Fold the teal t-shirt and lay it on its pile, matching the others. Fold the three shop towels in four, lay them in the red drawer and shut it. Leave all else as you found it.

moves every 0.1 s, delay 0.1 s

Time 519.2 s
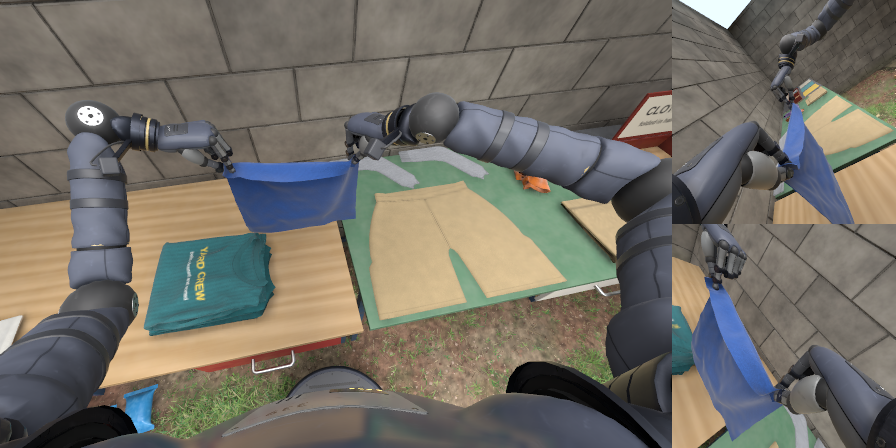C556 R509599364482597519436474572000t514539625i517551626m506545563r490543556l478542551e607564304 L441599354540591512413542475000t513461625i517453624m507455562r490457556l478458551e405605279 E495555

B500500486
B500500477
R502500500500501500500 L502499500 B500500469
B500500462
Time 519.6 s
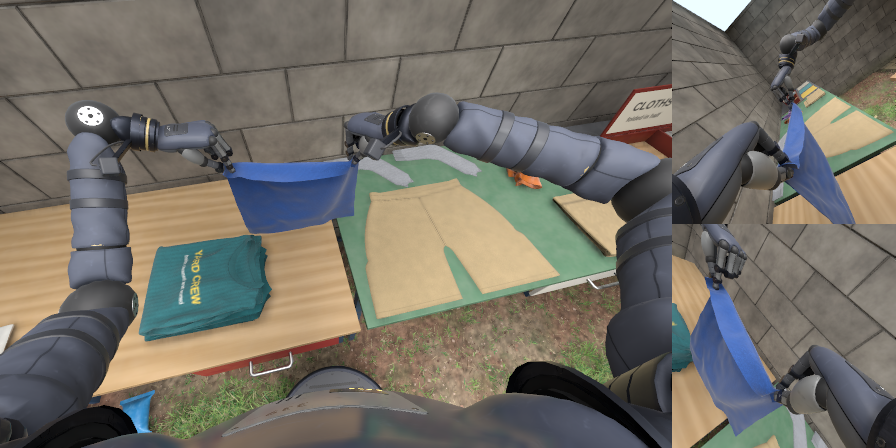C556 R509599364482597519436474572000t514539625i517551626m506545563r490543556l478542551e607564304 L441599354540591512413542475000t512461625i517453624m507455562r490457556l478458551e406605279 E495555

L502500500 B500500455
L501500500 B500500449
R501499499 L501500500 B500500442
B500500437
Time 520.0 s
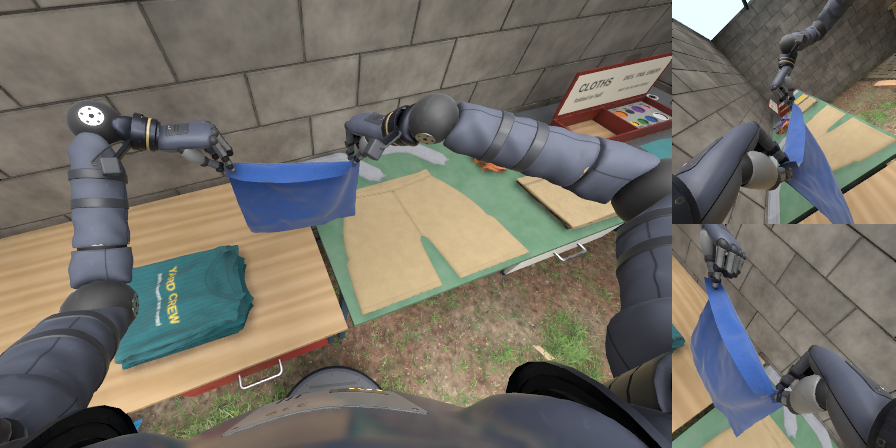C556 R509599364483597519437474573000t514539625i517551626m506545563r490543556l478542551e607564304 L441599354540591512413542475000t512461625i517453624m507455562r490457556l478458551e406605279 E495555

B500500432
B500500428
R501500500 Lt512467484i506527483 B500500424
Lt513477489i504515490 B500500421
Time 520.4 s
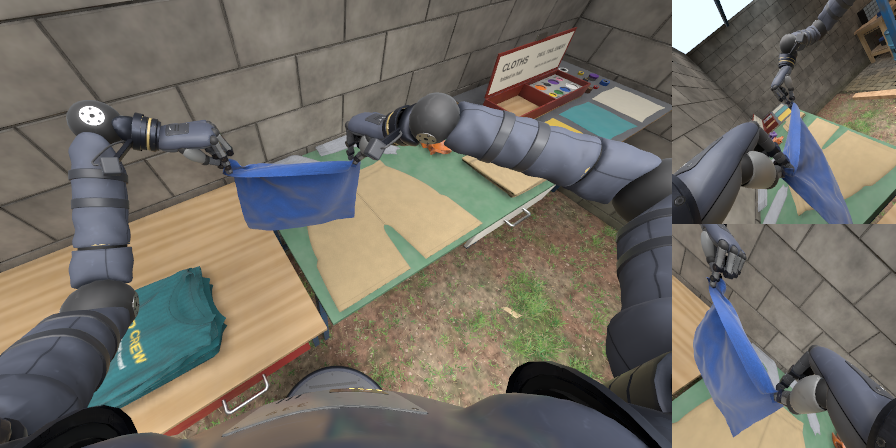C556 R509599364483597519437474573000t514539625i517551626m506545563r490543556l478542551e607564303 L442599354540591512413542475000t505449620i520466618m507455562r490457556l478458551e406605279 E495555

L501499499500501500500t509485492i501503498 B500500420
Li501504497 B500500419
L501500500500500500500i501505496 B500500418
L500500500 B500500419
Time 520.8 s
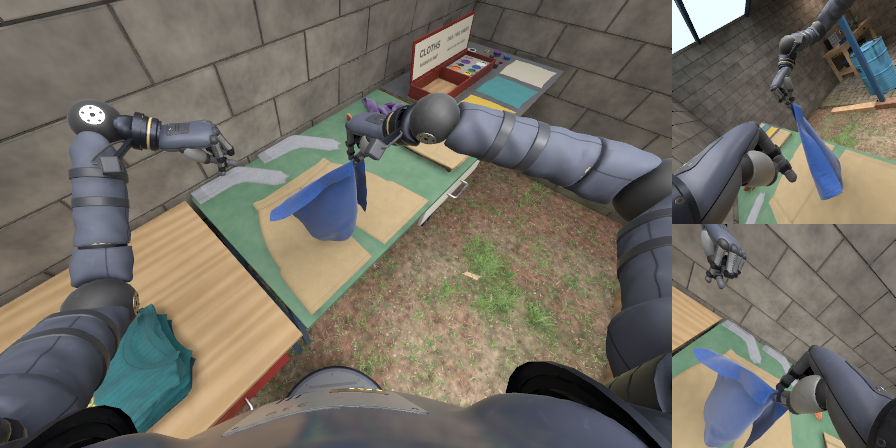C556 R510599364483597519437474573000t514539625i517551626m506545563r490543556l478542551e607564303 L442599354540591512413542475000t510442617i522474613m506453562r490457556l478458551e406605279 E495555

Lt505511506i496478512m500502502r500500501l500500501 B500500421
Li496478512m500503505r500501504l501501504 B500500423
Lt505514506i495476511m500504507r500502506l501502505 B500500425
Lt505512504i497480509m500503508r500501506l501502505 B500500429
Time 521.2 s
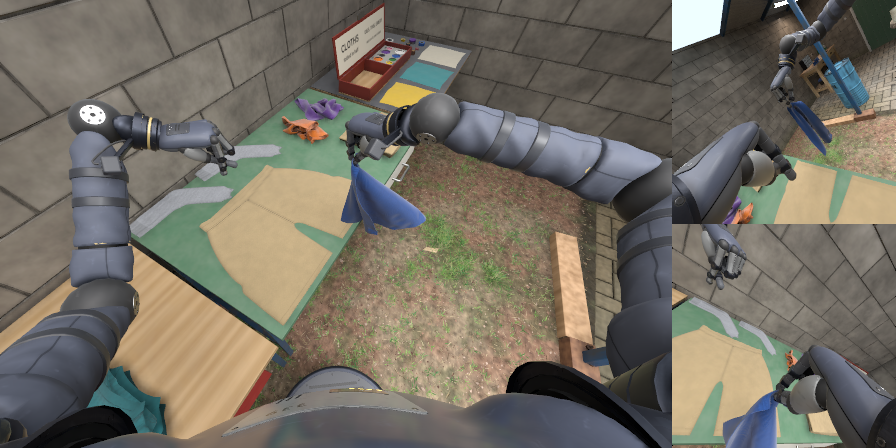C556 R509599364483597519437474573000t514539625i517551626m506545563r490543556l478542551e607564303 L442599354540591512413542475000t509446620i520469617m506454563r490458557l478459552e406605279 E495555

Li498481508m500502508r500501505l500501504 B500500435
L499500499m500500505l500500503 B500500440
Lt506506502m500500503r500500502 B500500446
B500500452
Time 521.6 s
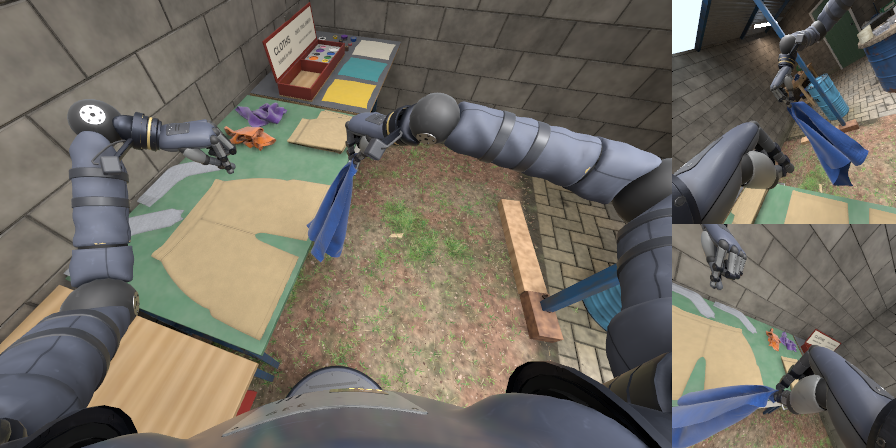C556 R509599364482597519437474573000t514539625i517551626m506545563r490543556l478542551e607564303 L442599354540591512413542475000t508452622i519458622m506457572r490460564l478461558e405605279 E495555

R499500499 Lt505506502i500490504m500500501r500500501 B500500459
Lt505505502i500491503 B500500467
L499500499i501492503 B500500475
R498499500 L498500499t504504501 B500500482
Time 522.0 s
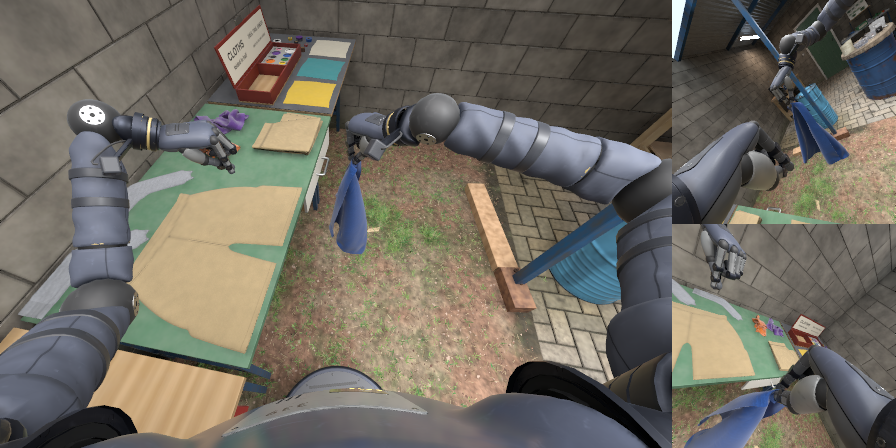C556 R509599364482597519437474573000t514539625i517551626m506545563r490543556l478542551e607564303 L442599354540591512413542475000t508453621i519455624m506457574r490460566l478461559e405605279 E495555

R497499500 B500500490
Li501494502m500500499
Lt503503501i501495502r500500499
Lt503501500i501496501m500500498r500500498l501500498
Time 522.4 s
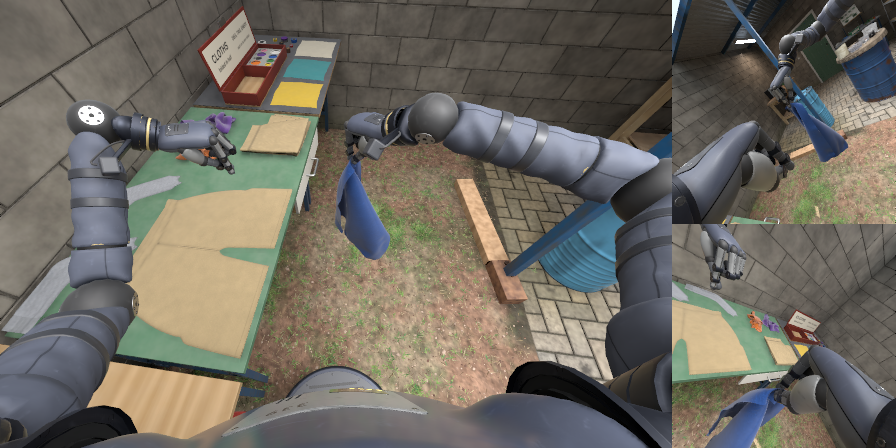C556 R509599364482597519437474573000t514539625i517551626m506545563r490543556l478542551e606564304 L441599354540591512413542475000t509454621i520455624m506457574r490460566l478461559e405605279 E495555

Lm500500497r500500497
Lt503502501m500500497r500500497l500500497
Lm500500497
Lr500499498
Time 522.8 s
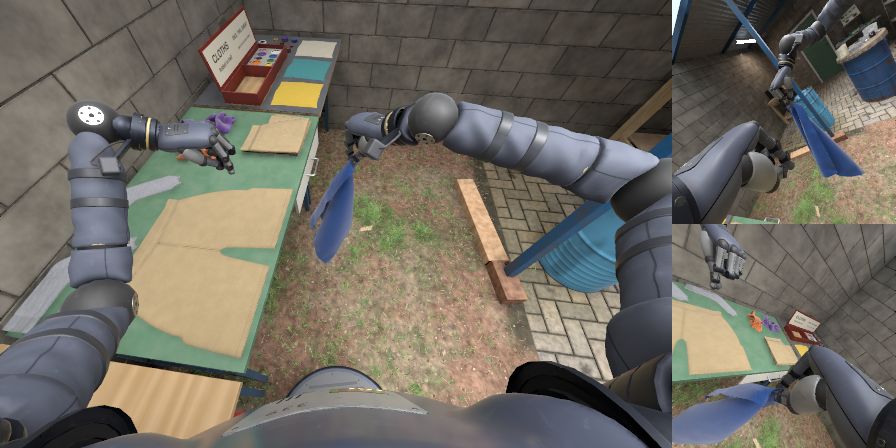C556 R509599364483597519437474573000t514539625i517551626m506545563r490543556l478542551e606564304 L441599354540591512413542475000t509453620i520454623m506457571r490460563l479460557e405605279 E495555

Lt502502501l500499499
hold
Li501496502
Lm500500499l501500500
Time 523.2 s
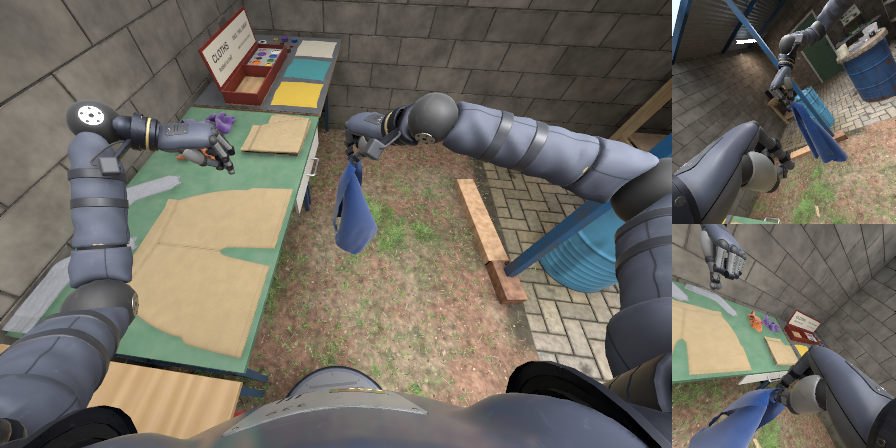C556 R509599364483597519437474573000t514539625i517551626m506545563r490543556l478542551e606564304 L441599354540591512413542475000t509453621i520454623m506457569r490459561l478460555e405605279 E495555

B496500500
B490500499
B482500498
B475500497
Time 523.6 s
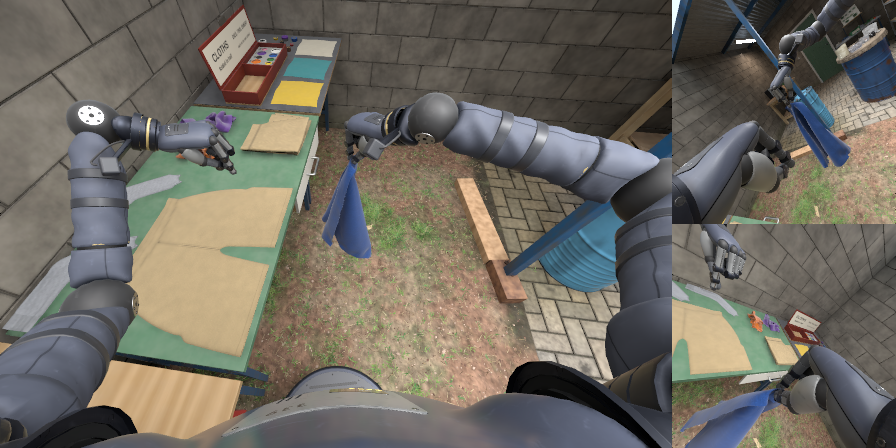C556 R509599364483597519437474573000t514539625i517551626m506545563r490543556l478542551e606564303 L441599354540591511413542475000t510454621i521451625m506457568r490459561l479460555e405605278 E495555

B469500496
Li499500500 B463500496
Li499500500 B458500495
B452500494
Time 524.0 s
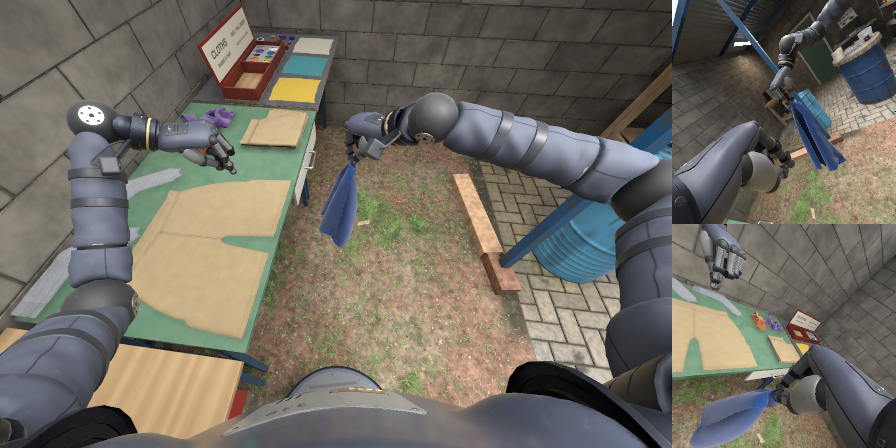C556 R509599364483597519437474573000t514539625i517551626m506545563r490543556l478542551e606564304 L441599354540591512413542475000t510454621i521451625m506457568r490459561l479460555e405605279 E495555

B447500494
Lt502500500 B443500494
B439501493
B435501492
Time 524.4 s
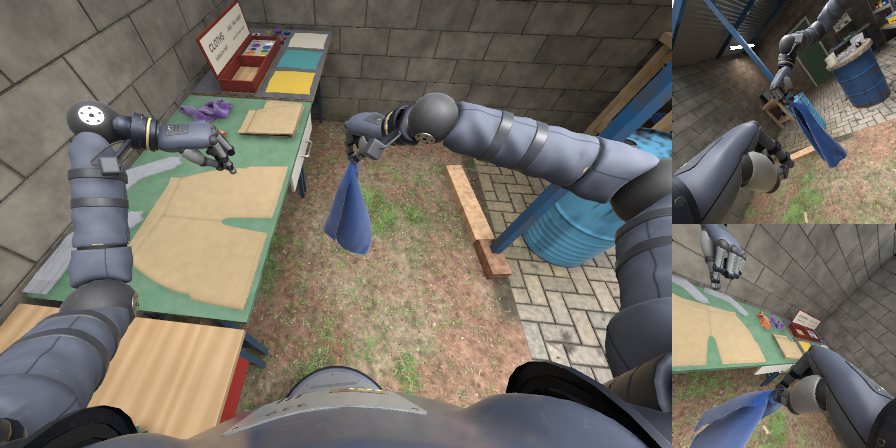C556 R509599364483597519437474573000t514539625i517551626m506545563r490543556l478542551e606564303 L441599354540591512413542475000t510455621i520451625m506457568r490459561l479460555e405605279 E495555

Li501500500 B432500494
B431500495
B430501492
B429501491
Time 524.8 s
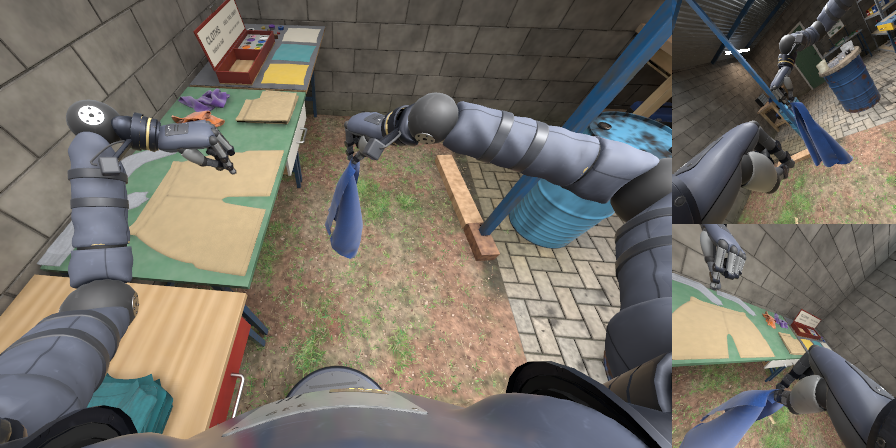C556 R509599364483597519437474573000t514539625i517551626m506545563r490543556l478542551e606564304 L441599354540591512413542475000t510455621i521452625m506457568r490459561l479460555e405605279 E495555

B428500494
B429500495
B431501492
Li499500500 B433501492
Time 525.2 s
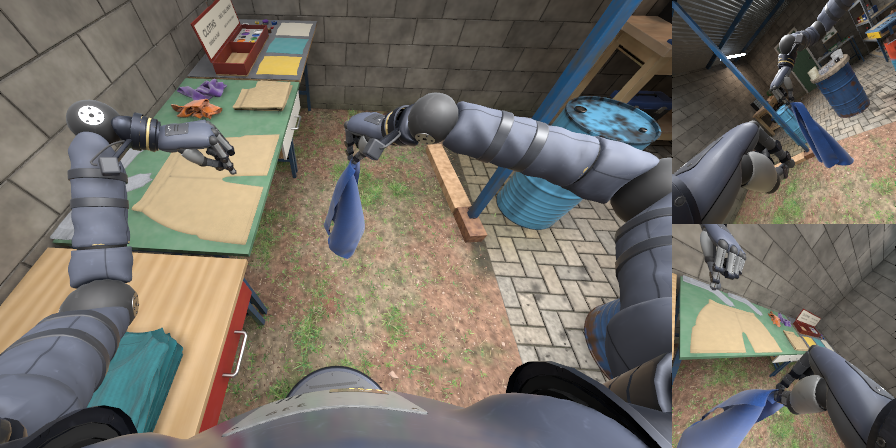C556 R509599364483597519437474573000t514539625i517551626m506545563r490543556l478542551e606564304 L441599354540591512413542475000t510454621i521452625m506457568r490459561l479460555e405605279 E495555

Lt502500501 B435500494
B438500495
B442500493
B447500494
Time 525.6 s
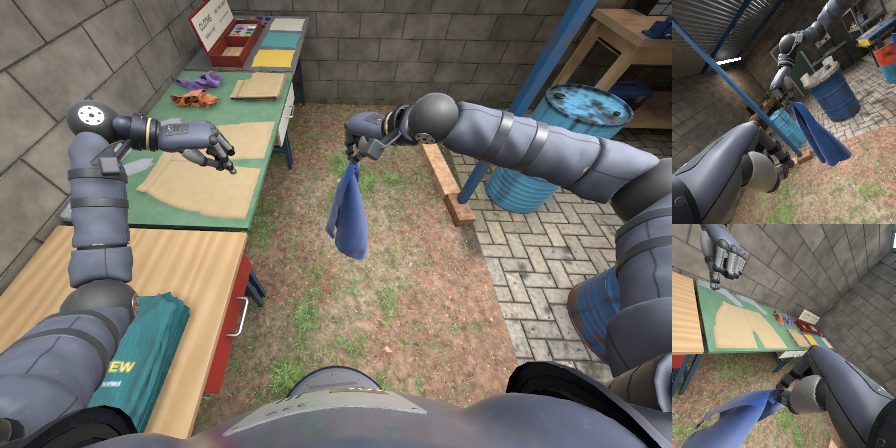C555 R509599364483597519437474573000t514539625i517551626m506545563r490543556l478542551e606564304 L441599354540591512413542475000t510455622i521451625m506457568r490459561l479460555e405605279 E495555

B452500495
B457500495
B463500495
B469500496
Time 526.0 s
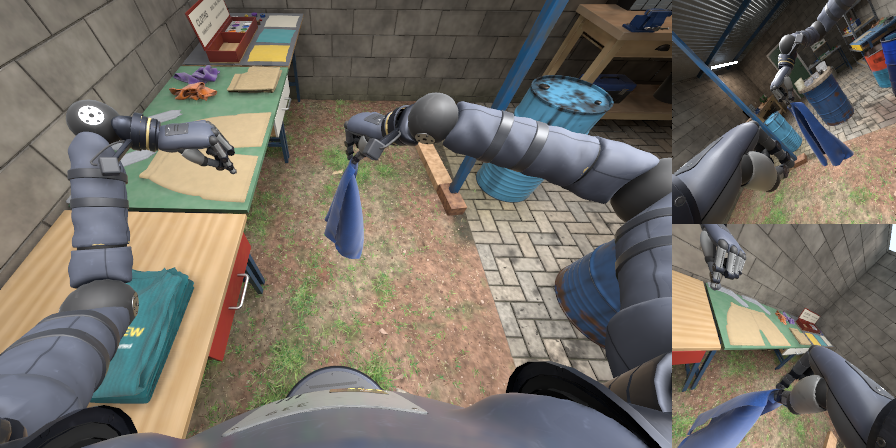C555 R509599364483597519437474573000t514539625i517551626m506545563r490543556l478542551e606564304 L441599354540591512413542475000t510454622i521451625m506457568r490459561l479460555e405605280 E495555

B476500497
B482500498
B489500499
hold
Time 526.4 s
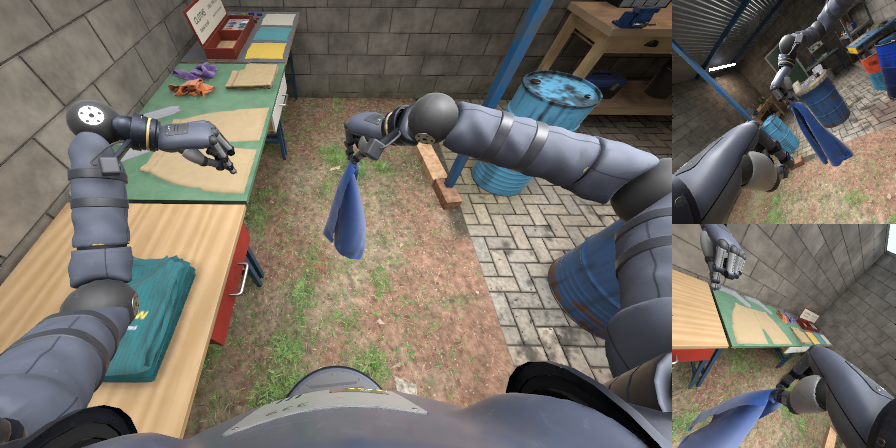C555 R509599364483597519437474573000t514539625i517551626m506545563r490543556l478542551e606564305 L441599354540591512413542475000t510454622i521451625m506457568r490459561l479460555e405605280 E495555

B500500504
B500500511
B500500519
B500500526
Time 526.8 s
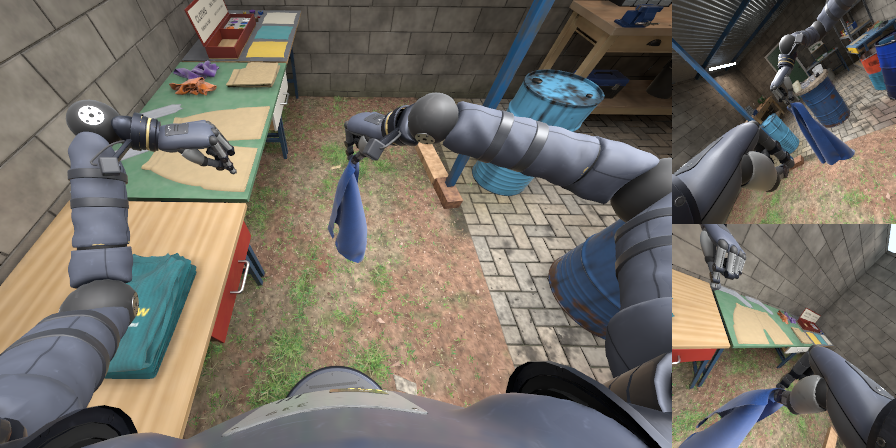C556 R509599364483597519437474573000t514539625i517551626m506545563r490543556l478542551e606564303 L441599354540591512413542475000t510454622i521451625m506457568r490459561l479460555e405605279 E495555

R498499498 L498499498 B500500533
R498499499 L498500499 B500500540
Lt502501500 B500500546
R499500501 B500500551
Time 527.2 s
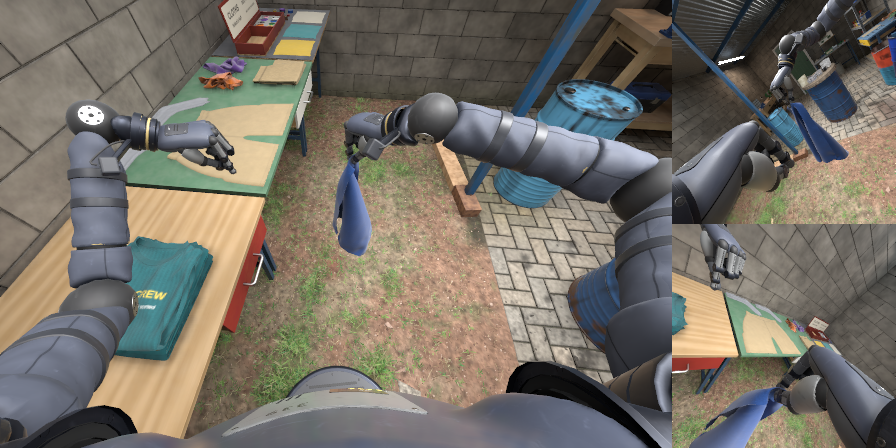C555 R509599364483597519437474573000t514539625i517551626m506545563r490543556l478542551e606564304 L441599354540591512413542475000t510454622i521451625m506457568r490459561l479460555e405605279 E495555

L499500499 B500500556
Li501500500 B500500561
Lt502500500 B500500566
B500500571
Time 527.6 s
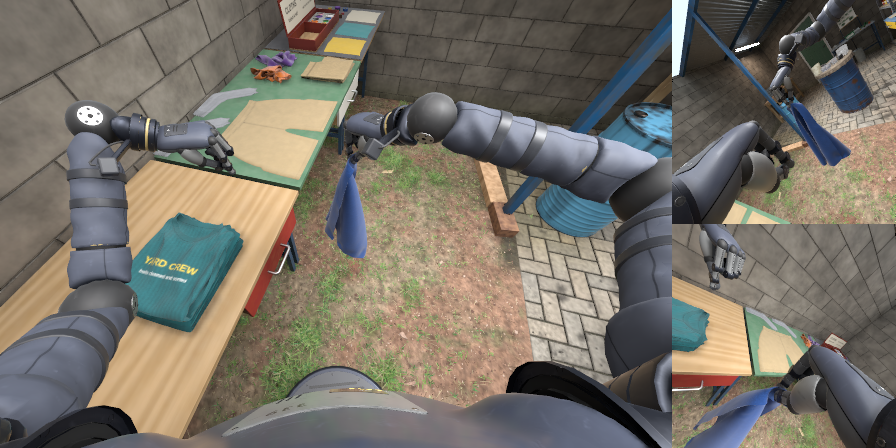C556 R508599364483597519437474573000t514539625i517551626m506545563r490543556l478542551e606564304 L441599354540591512413542475000t510455621i521451625m506457568r490459561l479460555e405605279 E495555

R499500499 B500500574
B500500577
Li499500500 B500500579
L499499499 B500500581
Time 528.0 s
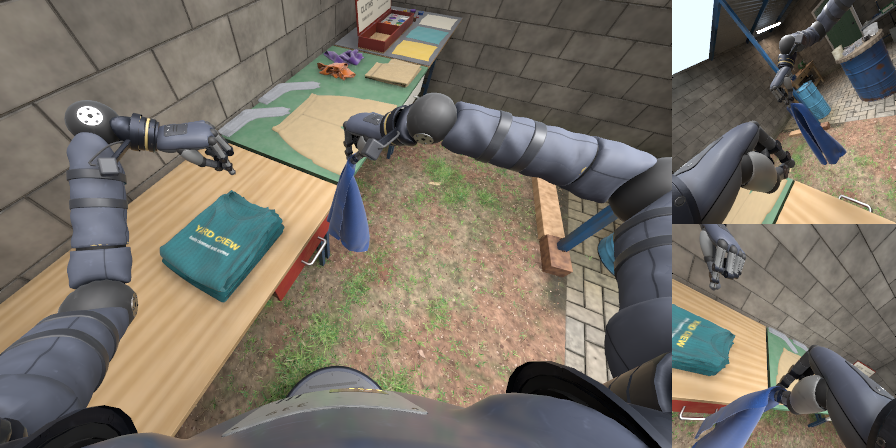C556 R508599364483597519437474573000t513539625i517551625m506545563r490543556l478542551e606564304 L441599354540591512413542475000t510455621i522451625m506457568r490459561l479460555e405605279 E495555

B500500583
B500500583
R500499500 B500500583
R500499500 B500500582
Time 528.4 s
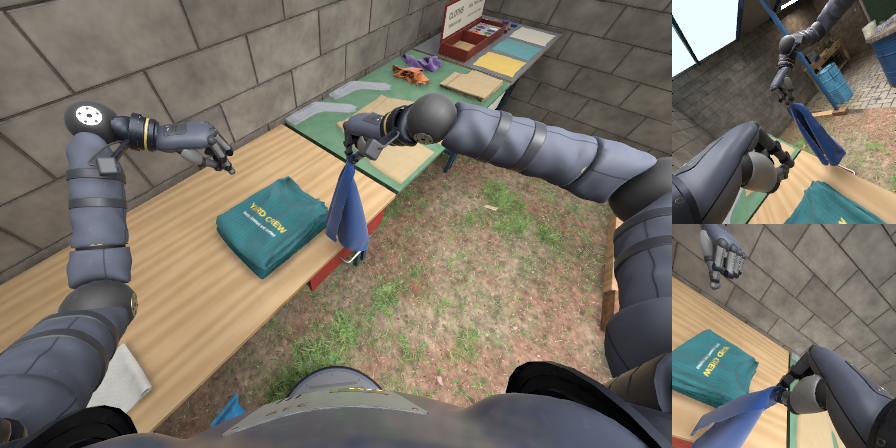C556 R508599364483597519437474573000t513539625i517551625m506545563r490543556l478542551e606564304 L441599354540591512413542475000t510455621i521451625m506457568r490459561l479460555e405605279 E495555

B500500580
B500500577
B500500575
B500500572
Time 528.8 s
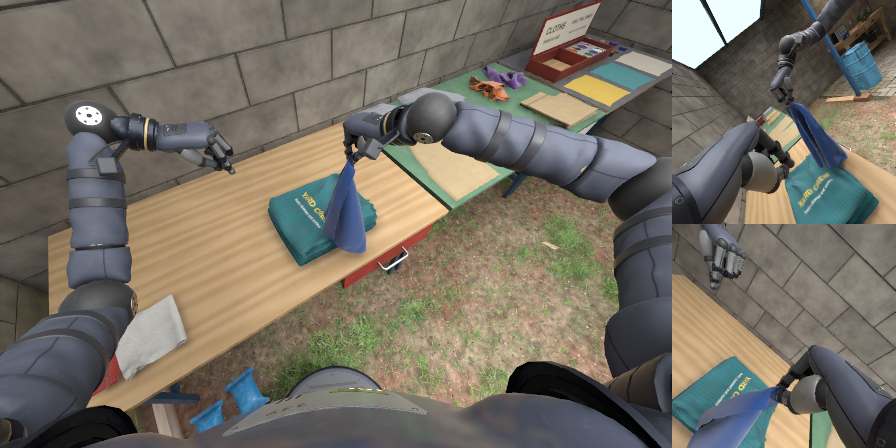C556 R508599364483597519437474573000t512539625i517551625m506545563r490543556l478542551e606564304 L441599354540591512413542475000t510455621i521451625m506457568r490459561l479460555e405605279 E495555

B500500568
L501500500 B500500563
B501500558
B501500552
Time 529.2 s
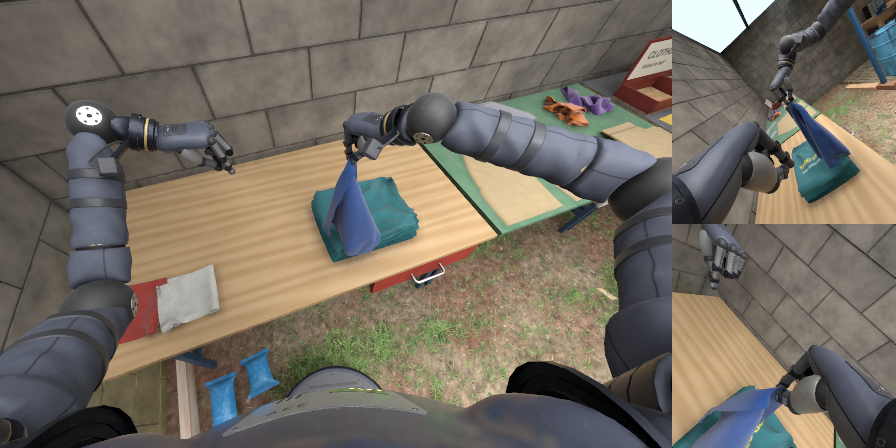C556 R508599364483597519437474573000t512540625i517550625m506545563r490543556l478542551e606564304 L441599354540591512413542475000t510455621i521451625m506457568r490459561l479460555e405605279 E495555

R502500500 B500500546
B499500540
L502499499 B500500533
B500500526
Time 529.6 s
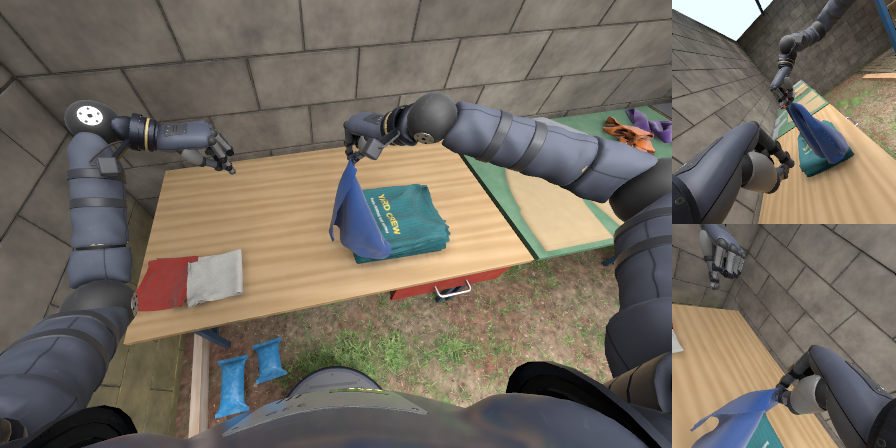C556 R509599364483597519437474573000t511540625i517550625m506545563r490543556l478542551e606564304 L441599354540591512413542475000t510455621i521451625m506457568r490459561l479460555e405605279 E495555

B500500520
B500500513
R502500500 L501500501
hold
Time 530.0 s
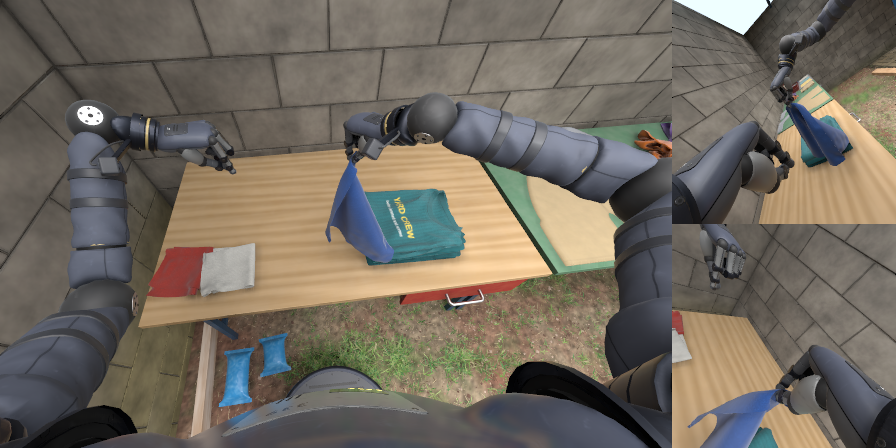C556 R509599364483597519437474573000t511540625i517550625m506545563r490543556l478542551e606564304 L441599354540591512413542475000t510455621i521451625m506457568r490459561l479460555e405605279 E495555

hold
L501500499
hold
hold
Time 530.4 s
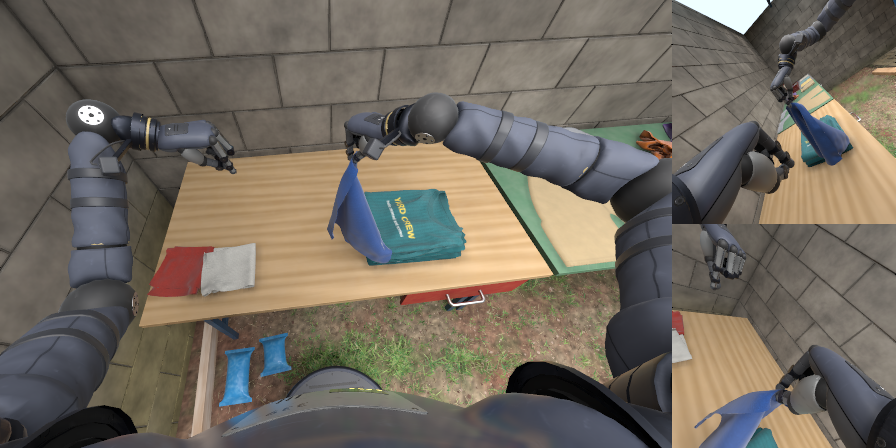C556 R509599364483597519437474573000t511540625i517550625m506545563r490543556l478542551e606564304 L441599354540591512413542475000t510455621i521451625m506457568r490459561l479460555e405605279 E495555

hold
hold
hold
hold
